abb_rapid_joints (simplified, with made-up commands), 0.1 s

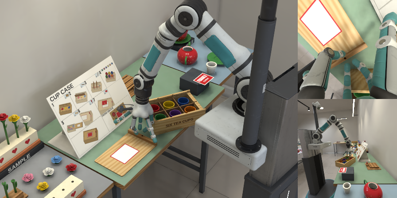R joints -18 42 114 20 23 82, 499 182 51, -2 13 -99, 14 -98 -13, 28, tips 0 -22 146, 111 -36 131, 13 18 146, -13 17 146, -111 -36 131. Torso joints 753. Base. Camera -714 1315 1435, 58 -57 -59, -70 -71 -1
MoveAbsJ [-18.4,42.3,113.8,19.6,23.5,82.5], v10, fine, tool0;
g_MoveTo 27.7;
Set_thumb [0.0,-21.8,146.1];
Set_index [111.3,-36.0,130.7];
Set_middle [13.0,17.8,146.4];
Set_ring [-12.9,17.5,146.3];
Set_little [-111.2,-36.3,130.7];
Set_torso [753.2];
Set_base [0.0,0.0,0.0];

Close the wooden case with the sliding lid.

MoveAbsJ [-18.4,42.7,113.6,19.8,23.3,82.1], v20, fine, tool0;
g_MoveTo 27.6;
Set_thumb [0.0,-21.3,146.4];
Set_index [112.9,-36.6,129.3];
Set_middle [12.8,17.6,146.4];
Set_ring [-12.4,17.2,146.6];
Set_little [-113.1,-36.9,128.8];
Set_base [0.1,-0.2,0.0];
